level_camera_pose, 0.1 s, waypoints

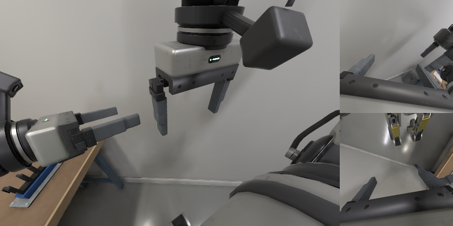R 40 144 162, 0 100 0, -87 0 -49, 110. L -107 163 184, 73 20 66, 68 -36 -64, 110. Base. Head -29 40. Camera 470, 0 65 76, 100 0 0
R510536290500600500413500451110 L473541296573520566568464436110 B500500500 E500500

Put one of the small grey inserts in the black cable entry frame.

B502499449
